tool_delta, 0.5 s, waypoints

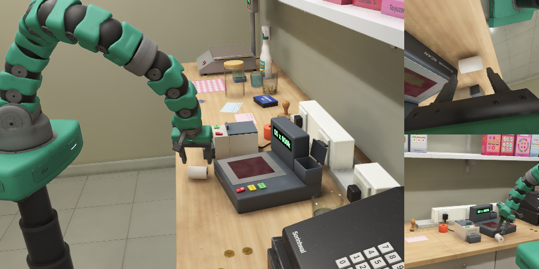R -58 560 1119, 6 94 34, -98 0 18, 67. Camera 628, -3 39 92, 100 7 0

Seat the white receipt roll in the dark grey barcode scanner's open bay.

R506500529500500499500
